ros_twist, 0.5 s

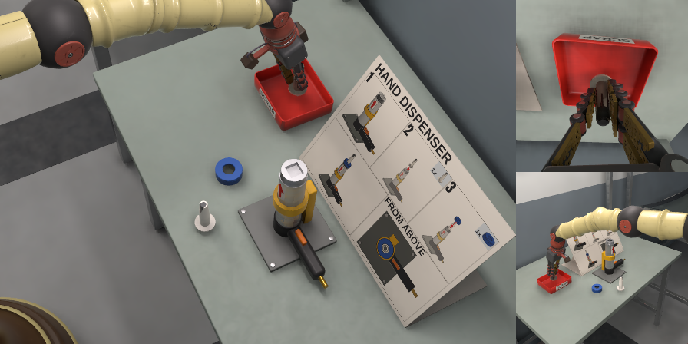R 912 -282 830, 29 -9 -95, 29 96 -1, 20. Camera 96 -819 2041, 41 32 -86, 65 -76 2

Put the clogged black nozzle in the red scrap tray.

twist: {linear: {x: 0.000, y: 0.000, z: -0.038}, angular: {x: 0.01, y: 0.00, z: -0.01}}
gripper: {position: 0.046}
